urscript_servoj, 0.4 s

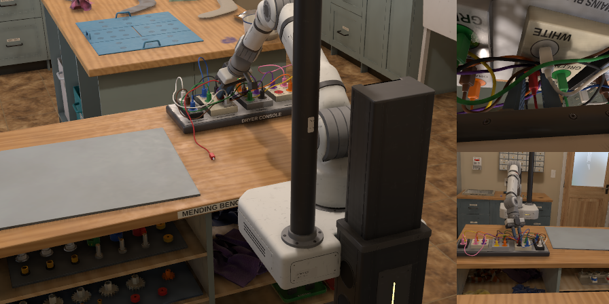R joints 4 56 72 36 24 -54, 842 -6 76, 53 20 -83, -35 94 0, 20. Torso joints 543. Base. Camera -1238 728 937, 85 -30 -44, -35 -94 -2
servoj([0.0765, 0.9701, 1.2645, 0.6214, 0.4240, -0.9446])
rq_move(209)
set_torso([0.543])
set_base([0.000, 0.000, 0.0000])

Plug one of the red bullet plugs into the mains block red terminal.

servoj([0.0775, 0.9647, 1.2718, 0.6340, 0.4239, -0.9589])
rq_move(194)
